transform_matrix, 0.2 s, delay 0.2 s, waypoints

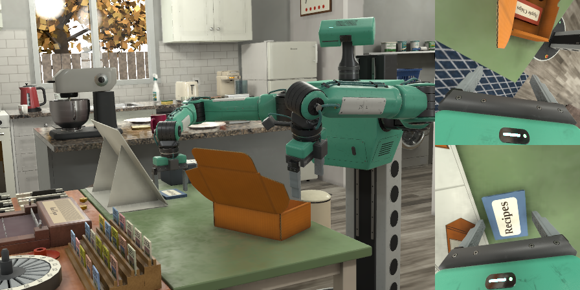R 552 -416 22, 0 0 -100, -95 32 0, 98. L 724 296 176, -29 -19 -94, -95 -8 31, 99. Base. Camera 1753 1032 457, -70 -70 -15, -70 71 -4
right matrix: -0.317 -0.948 0.002 0.552 -0.948 0.317 -0.002 -0.416 0.001 -0.003 -1.000 0.022; gripper: 0.098
left matrix: 0.131 -0.948 -0.291 0.724 -0.979 -0.077 -0.189 0.296 0.157 0.310 -0.938 0.176; gripper: 0.099
base: 0.000 0.000 0.000

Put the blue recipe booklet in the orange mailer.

right matrix: -0.317 -0.948 0.002 0.552 -0.948 0.317 -0.002 -0.416 0.001 -0.003 -1.000 0.014; gripper: 0.095
left matrix: 0.130 -0.949 -0.289 0.724 -0.979 -0.077 -0.189 0.296 0.157 0.307 -0.939 0.176
base: 0.001 0.000 0.000
